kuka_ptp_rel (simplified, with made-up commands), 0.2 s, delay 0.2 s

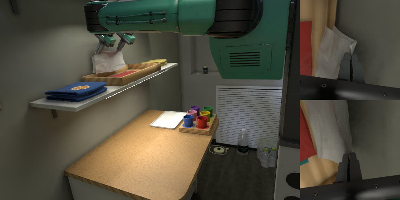R joints 97 36 -90 80 -115 64 -42, 827 -220 553, 67 3 -74, 74 3 67, 2. L joints 95 6 -88 65 55 -76 -25, 821 -30 555, 67 4 -74, 74 3 67, 2. Torso joints 833. Base. Camera -31 801 601, 52 -80 -30, -85 -52 -10

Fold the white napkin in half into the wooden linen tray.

R: PTP_REL {A1 -0.65, A2 0.44, A3 -0.28, A4 0.95, A5 -0.81, A6 -0.45, A7 0.88}
R: GRIP(4.6)
L: PTP_REL {A1 -0.71, A2 0.22, A3 -0.12, A4 0.57, A5 -0.14, A6 -0.08, A7 0.35}
L: GRIP(0.0)
